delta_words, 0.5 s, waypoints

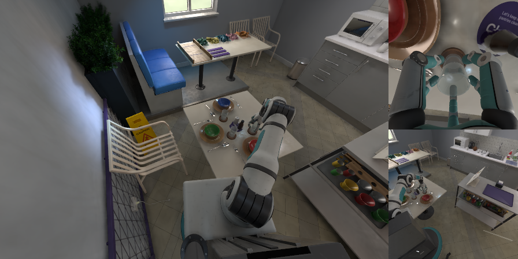R 516 872 663, 0 100 0, 32 0 95, 67, tips 0 -42 147, 40 -13 147, 25 34 147, -24 33 146, -39 -13 146. Base. Head -5 54. Camera 947, 0 81 59, 100 0 0

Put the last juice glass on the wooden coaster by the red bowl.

R up 18 open 7t500497500i504499500m502503500r498503500l496499500 B500500500
